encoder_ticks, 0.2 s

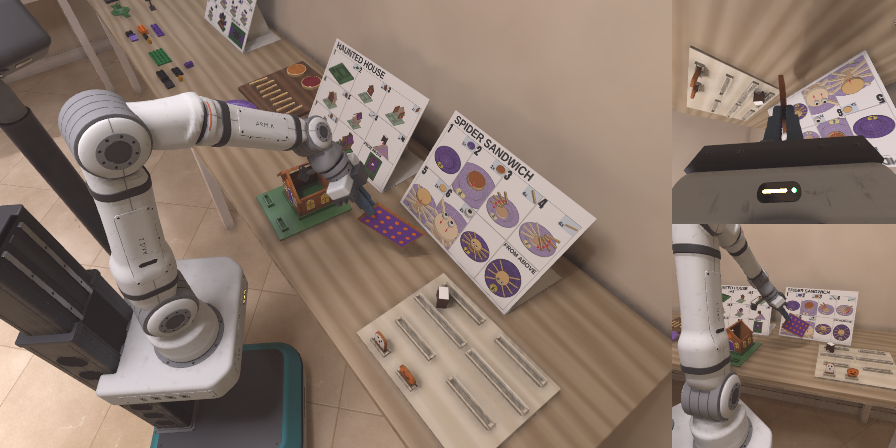R joints -35 5 120 -43 42 -100, 506 187 191, 53 -18 -83, 28 96 -3, 6. Torso joints 403. Base. Camera 433 -427 912, -1 62 -78, 100 -5 -5
1652,2109,3411,1559,2521,909,6,403,0,0,2048

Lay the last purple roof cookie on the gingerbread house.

1640,2079,3413,1688,2502,736,0,403,0,0,2048
